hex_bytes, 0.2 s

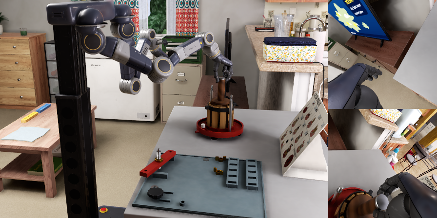R 284 434 1755, 0 100 1, 92 0 38, 27, tips 15 24 124, 24 66 125, 6 66 125, -10 43 56, -22 42 51. L -11 461 2078, -2 100 -9, -63 -9 -77, 96, tips 15 12 123, 21 -106 124, 4 -106 125, -13 -107 122, -28 -104 102. Base. Camera 715, 0 32 95, 100 1 0

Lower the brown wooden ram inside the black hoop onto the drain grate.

80180189780B7F580FDEE800800800800800800800800800800800800800800800800800800800800800000800800800800800800800800800800800800800800800800800800
